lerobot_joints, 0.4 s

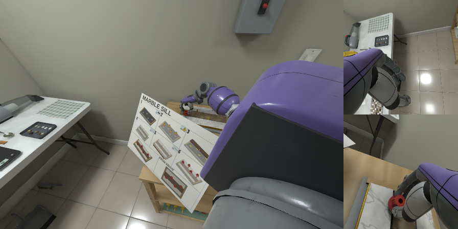R joints 24 55 17 71 71 -64 -36, 439 -565 56, -1 0 -100, 99 13 -1, 18, tips 15 31 124, 24 64 125, 6 64 125, -10 40 61. L joints 137 20 -60 21 68 -116 -28, 558 293 503, -37 21 -91, -79 44 42, 30, tips 15 -24 125, 23 -69 125, 6 -69 125, -10 -40 66. Torso joints 471. Base. Head -49 41. Camera 121 -63 548, 50 -56 -66, -75 -66 0
{"right_j1.pos": 24.0, "right_j2.pos": 54.5, "right_j3.pos": 16.5, "right_j4.pos": 71.2, "right_j5.pos": 70.6, "right_j6.pos": -64.1, "right_j7.pos": -36.1, "right_grip.pos": 19, "right_thumb_x.pos": 15.1, "right_thumb_y.pos": 30.8, "right_thumb_z.pos": 123.8, "right_index_x.pos": 23.6, "right_index_y.pos": 64.4, "right_index_z.pos": 125.3, "right_middle_x.pos": 6.5, "right_middle_y.pos": 63.7, "right_middle_z.pos": 124.5, "right_ring_x.pos": -9.8, "right_ring_y.pos": 40.4, "right_ring_z.pos": 61.0, "left_j1.pos": 137.0, "left_j2.pos": 20.3, "left_j3.pos": -60.4, "left_j4.pos": 21.0, "left_j5.pos": 68.0, "left_j6.pos": -115.7, "left_j7.pos": -27.7, "left_grip.pos": 31, "left_thumb_x.pos": 15.2, "left_thumb_y.pos": -24.4, "left_thumb_z.pos": 124.6, "left_index_x.pos": 23.4, "left_index_y.pos": -69.1, "left_index_z.pos": 124.9, "left_middle_x.pos": 5.9, "left_middle_y.pos": -69.2, "left_middle_z.pos": 125.2, "left_ring_x.pos": -10.1, "left_ring_y.pos": -40.2, "left_ring_z.pos": 65.8, "t1.pos": 471.5, "forward.pos": 0.0, "left.pos": 0.0, "turn_left.pos": 0.0, "pan.pos": -48.6, "tilt.pos": 41.3}

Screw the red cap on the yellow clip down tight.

{"right_j1.pos": 20.7, "right_j2.pos": 45.0, "right_j3.pos": 21.0, "right_j4.pos": 87.9, "right_j5.pos": 32.0, "right_j6.pos": -67.5, "right_j7.pos": 17.8, "right_grip.pos": 3, "right_thumb_x.pos": 16.0, "right_thumb_y.pos": 44.6, "right_thumb_z.pos": 119.9, "right_index_x.pos": 22.7, "right_index_y.pos": 57.1, "right_index_z.pos": 123.1, "right_middle_x.pos": 5.6, "right_middle_y.pos": 58.4, "right_middle_z.pos": 122.6, "right_ring_x.pos": -9.8, "right_ring_y.pos": 41.4, "right_ring_z.pos": 57.4, "left_j1.pos": 137.1, "left_j2.pos": 20.2, "left_j3.pos": -60.5, "left_j4.pos": 21.2, "left_j5.pos": 68.0, "left_j6.pos": -115.7, "left_j7.pos": -27.6, "left_grip.pos": 31, "left_thumb_x.pos": 15.4, "left_thumb_y.pos": -24.1, "left_thumb_z.pos": 124.7, "left_index_x.pos": 23.4, "left_index_y.pos": -69.1, "left_index_z.pos": 124.9, "left_middle_x.pos": 5.9, "left_middle_y.pos": -69.4, "left_middle_z.pos": 125.8, "left_ring_x.pos": -10.1, "left_ring_y.pos": -40.2, "left_ring_z.pos": 65.9, "t1.pos": 471.2, "forward.pos": 0.0, "left.pos": 0.0, "turn_left.pos": 0.0, "pan.pos": -48.4, "tilt.pos": 41.3}
